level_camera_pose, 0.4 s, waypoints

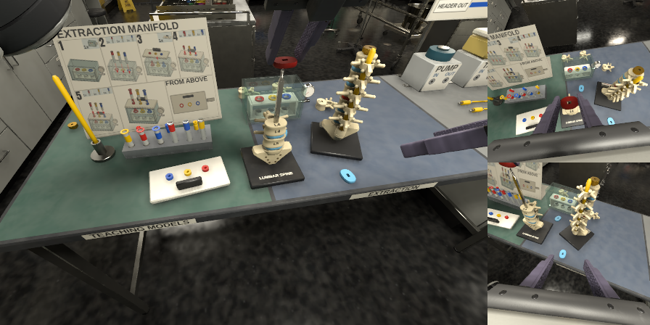R 326 258 295, -24 78 57, 92 -1 40, 75. L 74 148 408, -10 82 57, 98 0 18, 43. Base. Head 5 46. Camera 441, 0 72 69, 100 0 0
R582565324476578557592499540075 L518537352490582557598500518043 B500500500 E500500

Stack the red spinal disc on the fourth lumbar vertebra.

L518539352488582556598501520033
